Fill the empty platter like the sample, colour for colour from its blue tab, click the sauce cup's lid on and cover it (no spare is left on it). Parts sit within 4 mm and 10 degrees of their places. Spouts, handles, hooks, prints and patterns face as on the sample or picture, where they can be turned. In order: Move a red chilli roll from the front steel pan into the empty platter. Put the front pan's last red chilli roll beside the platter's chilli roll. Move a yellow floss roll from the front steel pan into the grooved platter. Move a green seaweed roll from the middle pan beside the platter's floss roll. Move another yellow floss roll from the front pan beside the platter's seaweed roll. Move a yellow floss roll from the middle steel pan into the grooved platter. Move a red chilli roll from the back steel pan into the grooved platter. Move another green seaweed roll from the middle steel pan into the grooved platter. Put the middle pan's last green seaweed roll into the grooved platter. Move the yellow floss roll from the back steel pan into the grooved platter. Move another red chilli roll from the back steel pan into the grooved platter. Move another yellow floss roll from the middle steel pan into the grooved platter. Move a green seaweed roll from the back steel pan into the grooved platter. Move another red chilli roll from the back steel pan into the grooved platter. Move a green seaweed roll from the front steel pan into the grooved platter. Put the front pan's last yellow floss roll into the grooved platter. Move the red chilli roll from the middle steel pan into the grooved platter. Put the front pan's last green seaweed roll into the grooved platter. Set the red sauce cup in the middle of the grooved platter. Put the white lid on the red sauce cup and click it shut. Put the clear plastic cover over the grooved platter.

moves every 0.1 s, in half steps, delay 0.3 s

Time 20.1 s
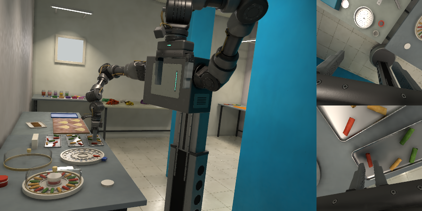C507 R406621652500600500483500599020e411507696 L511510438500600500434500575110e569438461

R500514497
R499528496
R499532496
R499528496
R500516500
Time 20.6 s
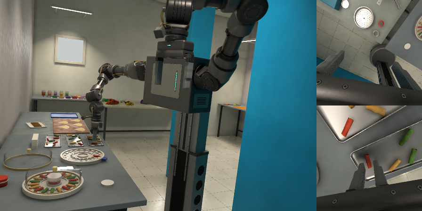C507 R406622652500600500483500599020e411508696 L511510438500600500434500575110e569438461

hold
hold
R500500500500500500490
R500500500
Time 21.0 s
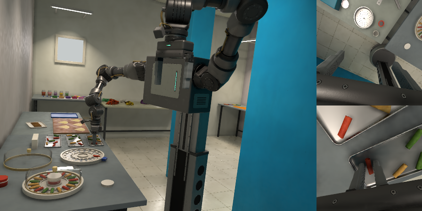C507 R406627652500600500484500599020e409510693 L511510438500600500434500575110e569438461

hold
hold
R500498500
R500486500
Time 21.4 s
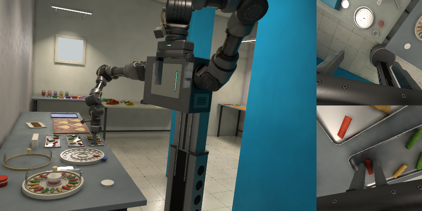C507 R406627652500600500483500599013e409510693 L511510438500600500434500575110e569438461

R502472496
R506458482500498500500
R512452464500496500500
R520464434500494500500
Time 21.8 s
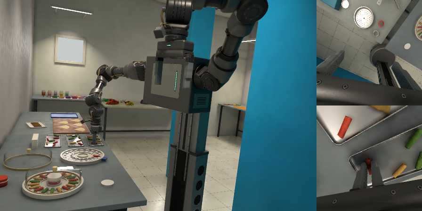C507 R406626652500600500483500599011e409510693 L511510438500600500434500575110e569438461

R527480410500492500500e450516433
R530492398502492499500e436524410
R530496395502492499500
R534502397502492499500
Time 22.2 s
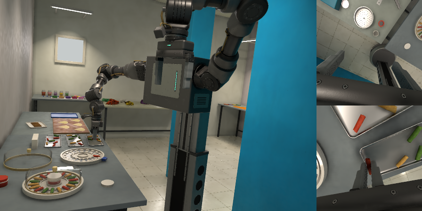C507 R409618644500600499481501598011e408509692 L511510438500600500434500575110e568438461

R532502398500492500500
R532502398500490500500
R532502398500490500500e467524369
R528508409500492500500e479520380
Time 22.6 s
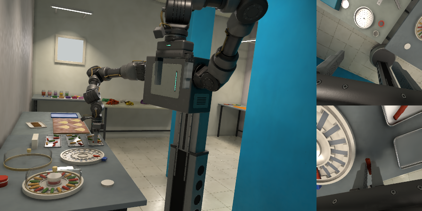C507 R415617623500600500475500597011e396515672 L511511438500600500434500575110e569438461

R524514426500494500500e489520405
R518514446500494500500
R513510466500494500500
R506506485
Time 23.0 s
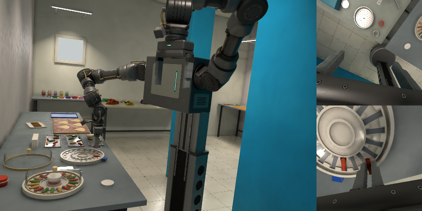C507 R421618602500600500469500595011e389520645 L511510438500600500434500575110e569438462

R502502496
hold
hold
R500510500
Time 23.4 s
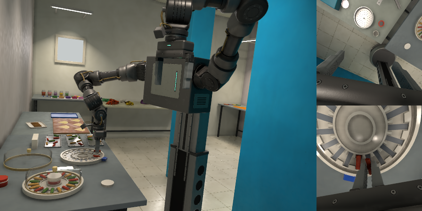C507 R424620594500600500466500594011e388523635 L511510438500600500434500575110e568438462

R500518500
R500522500
R500518500498498501500
R500512500
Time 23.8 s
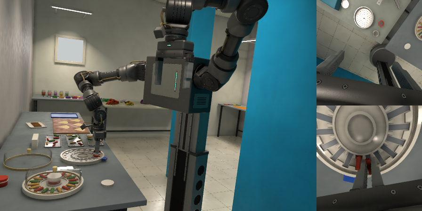C507 R424622594500600500465500594011e389524635 L511510438500600500434500575110e568438462

R500508500500500500504
R500504500
hold
hold
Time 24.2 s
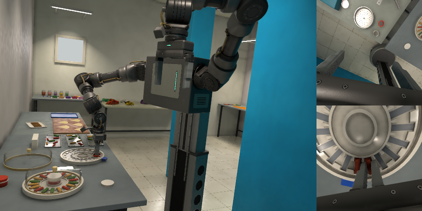C507 R424625593499600500465500594011e389526635 L511510438500600500434500575110e569438462

R500498500
R500486500
R498472504
R495464522500504500500
R490464547500508500500
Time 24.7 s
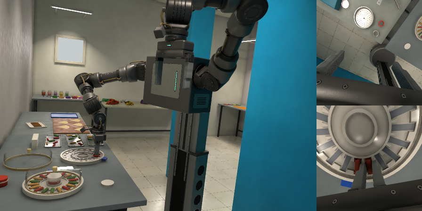C507 R424625593500600500465500594015e389527635 L511510438500600500434500575110e569438461

R483474577500512500500
R477488597500514500505
R473496608500514500500e527472633
R473500608500514500500e538470630
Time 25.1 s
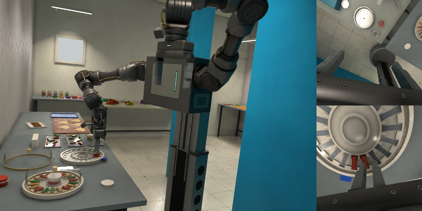C507 R423619598500600500468500595015e388522641 L511511437500600500434500575110e569438461

R474500607500514500500e548468627
R476500606500514500500
R474498607500514500500
R476500609500514500500
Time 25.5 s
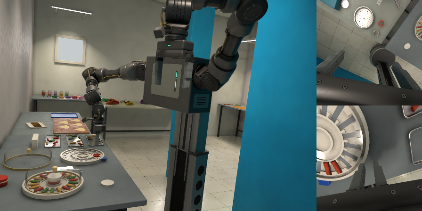C507 R418617619500600500477500597020e394516667 L511510438500600500434500575110e568438462

R474500610500514500500
R474500607500514500500
R475498604500514500500
R475500604500512500500
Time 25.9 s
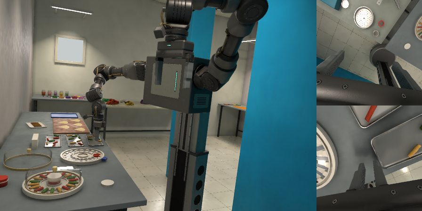C507 R412617641500600500487500599020e407509691 L511510438500600500434500575110e569438462

R474500607500514500500
R474500607500514500500e553478542
R474502607501514502500e548484536
R475504604501514502500
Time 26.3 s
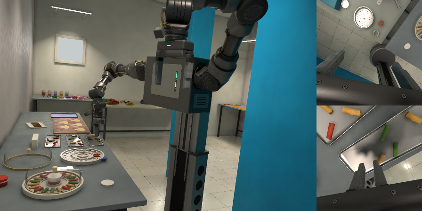C507 R407617664500600500497500600020e420502705 L511510438500600500434500575110e569438462

R479510590500514500500
R482516575500514500500
R487516553501512502500
R491512536501510502500
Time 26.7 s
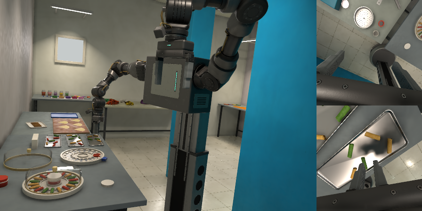C507 R401617686500600500508500600020e430499712 L511510438500600500434500575110e569438462

R496508517
R499502506
R500500500500500500500
hold
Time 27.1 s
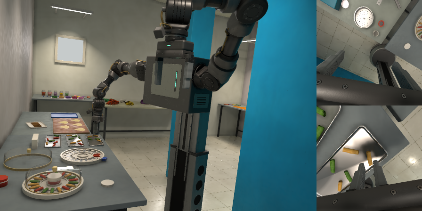C507 R398621699500600500516500599020e430498712 L511510438500600500434500575110e569438461

hold
R493510495500504500500
R489520493500506500500
R492520494
R499516498500502500500
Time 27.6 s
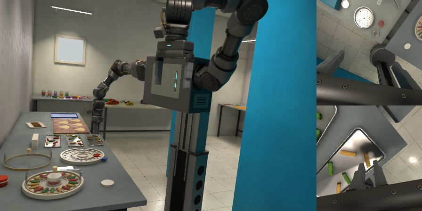C507 R398621700500600500517500599020e430499712 L511510438500600500434500575110e569438461

R501516502
R501518502
R500512500
hold
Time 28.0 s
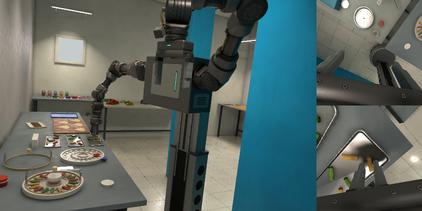C507 R396625699500600500520500598020e426501709 L511510438500600500434500575110e569438461

hold
R500500500500500500491
hold
hold
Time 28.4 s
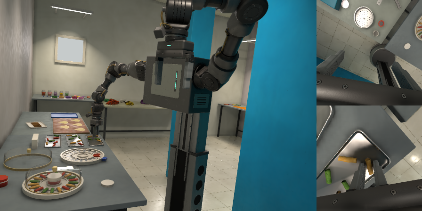C507 R397627699500600500520500598020e424502708 L511510438500600500434500575110e569438461

hold
R500498500
R500486500
R502472496
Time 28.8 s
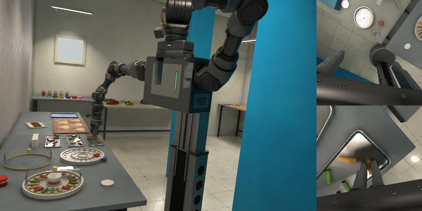C507 R397627699500600500520500598011e424502708 L511510438500600500434500575110e569438461

R506458482500494500500
R511452463500486500500
R516462435500480500500
R521480412500478500500
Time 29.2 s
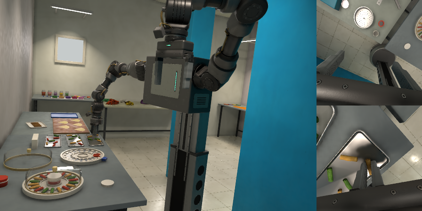C507 R397625699500600500520500598011e426500709 L511510438500600500434500575110e569438461

R522494401502476499500
R522500398502476499500
R524502397499476498500
R524500400499476498500
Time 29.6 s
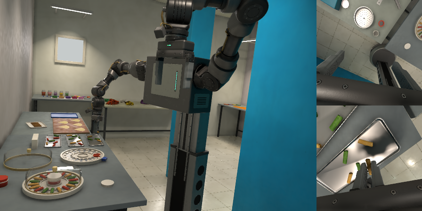C507 R400617686499600500508500600011e429498711 L511510438500600500434500575110e569438461

R525500401500476500500
R525500399500476500500
R524500397500476500500
R522500398500476500500
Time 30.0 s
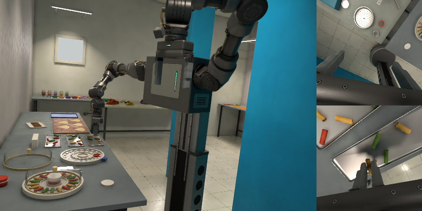C507 R405617665500600500490500599011e420502705 L511510438500600500434500575110e568438462

R524500400499476498500
R525500401499478498500e441532414
R524500400500476500500
R524500400500476500500
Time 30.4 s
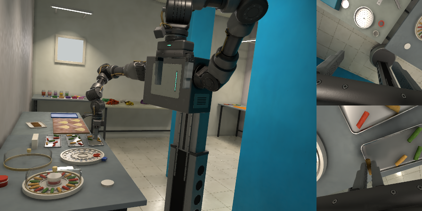C507 R410617644500600500472500596011e408509692 L511510438500600500434500575110e569438462

R524502400500476500500
R523504403500476500500
R521508410500476500500
R518512425500478500500
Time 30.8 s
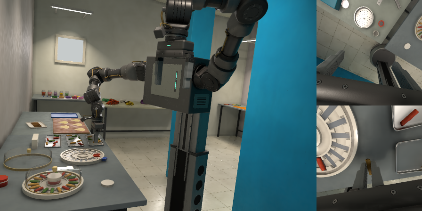C507 R415617623500600500456500590011e396516672 L511510438500600500434500575110e568438462

R514514444500480500500
R509512464500482500500e493508454
R506506482
hold
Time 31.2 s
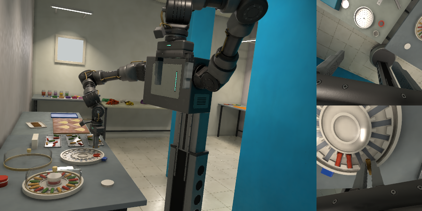C507 R419618606500600500443500582011e390522650 L511510438500600500434500575110e568438462

hold
hold
hold
R498510501
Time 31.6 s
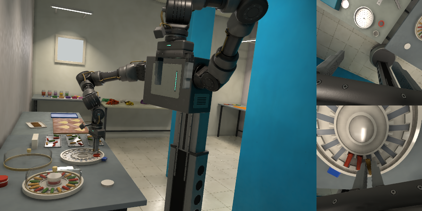C507 R421620599500600500435500576011e389524644 L511510438500600500434500575110e569438461

R498520501
R500522503
R500518500
R500512500
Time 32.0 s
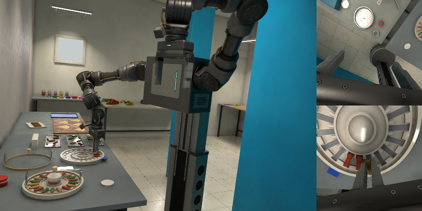C507 R421621599500600500435500576011e389524644 L511510438500600500434500575110e569438461

R500508500500498500504
hold
hold
hold
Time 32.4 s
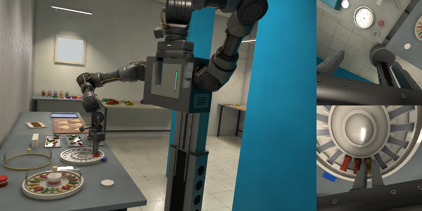C507 R421624599500600500435500576011e390526644 L511510438500600500434500575110e569438461

R502502499
R502492499
R500478503
R486466517500498500500
